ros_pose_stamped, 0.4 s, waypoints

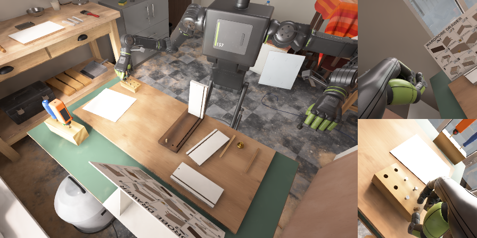R 263 -543 865, 0 -1 -100, 99 10 0, 9, tips 17 30 106, 18 64 107, 6 43 74, -10 40 66, -21 39 59. L 508 355 1105, 49 -13 -86, -83 23 -51, 0, tips 35 -65 102, 20 -42 64, 5 -40 64, -10 -38 59, -22 -38 55. Base. Camera 1025 149 1594, -61 -27 -74, -42 91 1
right_pose: {position: {x: 0.2630, y: -0.5435, z: 0.8648}, orientation: {x: 0.670, y: 0.742, z: -0.005, w: 0.003}}
right_gripper: {position: 0.0086}
right_thumb: {thumb_x: 0.0173, thumb_y: 0.0299, thumb_z: 0.1065}
right_index: {index_x: 0.0179, index_y: 0.0638, index_z: 0.1074}
right_middle: {middle_x: 0.0064, middle_y: 0.0432, middle_z: 0.0740}
right_ring: {ring_x: -0.0099, ring_y: 0.0404, ring_z: 0.0660}
right_little: {little_x: -0.0211, little_y: 0.0386, little_z: 0.0595}
left_pose: {position: {x: 0.5077, y: 0.3550, z: 1.1051}, orientation: {x: -0.583, y: 0.769, z: -0.208, w: 0.160}}
left_gripper: {position: 0.0000}
left_thumb: {thumb_x: 0.0350, thumb_y: -0.0650, thumb_z: 0.1020}
left_index: {index_x: 0.0205, index_y: -0.0417, index_z: 0.0639}
left_middle: {middle_x: 0.0052, middle_y: -0.0400, middle_z: 0.0639}
left_ring: {ring_x: -0.0095, ring_y: -0.0375, ring_z: 0.0587}
left_little: {little_x: -0.0219, little_y: -0.0376, little_z: 0.0547}
base: {forward: 0.0000, left: 0.0000, turn_left: 0.000}

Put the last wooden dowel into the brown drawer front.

right_pose: {position: {x: 0.2632, y: -0.5437, z: 0.8647}, orientation: {x: 0.670, y: 0.742, z: 0.000, w: 0.001}}
right_gripper: {position: 0.0023}
right_thumb: {thumb_x: 0.0172, thumb_y: 0.0349, thumb_z: 0.1065}
right_index: {index_x: 0.0180, index_y: 0.0598, index_z: 0.1074}
right_middle: {middle_x: 0.0064, middle_y: 0.0438, middle_z: 0.0735}
right_ring: {ring_x: -0.0100, ring_y: 0.0401, ring_z: 0.0655}
right_little: {little_x: -0.0208, little_y: 0.0386, little_z: 0.0595}
left_pose: {position: {x: 0.5080, y: 0.3551, z: 1.1050}, orientation: {x: -0.583, y: 0.769, z: -0.208, w: 0.160}}
left_thumb: {thumb_x: 0.0347, thumb_y: -0.0652, thumb_z: 0.1018}
left_index: {index_x: 0.0205, index_y: -0.0419, index_z: 0.0642}
left_middle: {middle_x: 0.0052, middle_y: -0.0399, middle_z: 0.0638}
left_ring: {ring_x: -0.0096, ring_y: -0.0376, ring_z: 0.0592}
left_little: {little_x: -0.0214, little_y: -0.0367, little_z: 0.0549}
base: {forward: 0.0000, left: 0.0002, turn_left: 0.000}
